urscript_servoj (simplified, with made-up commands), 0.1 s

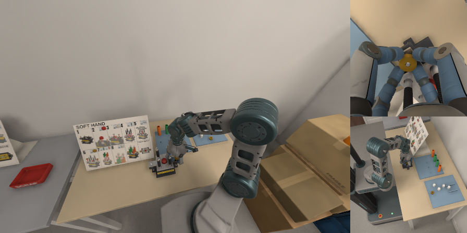R joints 53 -98 5 127 0 47 -58, 370 78 108, 1 1 -100, -23 97 1, 27, tips 0 -24 158, 22 0 158, 0 22 158, -25 0 158. Torso joints 589. Base. Camera 22 149 748, 74 -13 -67, -17 -99 0
servoj([0.9241, -1.7121, 0.0932, 2.2248, -0.0004, 0.8135, -1.0193])
rq_move(213)
set_thumb([0.000, -0.024, 0.158])
set_index([0.022, 0.000, 0.158])
set_middle([0.000, 0.022, 0.158])
set_ring([-0.025, 0.000, 0.158])
set_torso([0.589])
set_base([0.000, 0.000, 0.0000])

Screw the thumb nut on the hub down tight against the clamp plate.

servoj([0.9242, -1.7130, 0.0924, 2.2254, 0.0001, 0.8135, -1.0014])
rq_move(242)
set_thumb([0.000, -0.013, 0.153])
set_index([0.002, 0.000, 0.148])
set_middle([0.000, 0.002, 0.148])
set_ring([-0.004, 0.000, 0.148])
set_base([0.000, 0.000, -0.0004])
